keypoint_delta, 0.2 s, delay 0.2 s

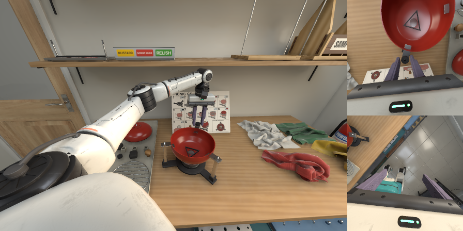R 308 123 -43, 0 100 0, 64 0 -77, 128. L 137 363 548, 0 100 0, -100 0 -5, 35. Base. Head 50 30. Camera 1381, 0 50 87, 100 0 0

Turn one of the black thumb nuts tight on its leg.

L500501500507499476493499525 B500500500
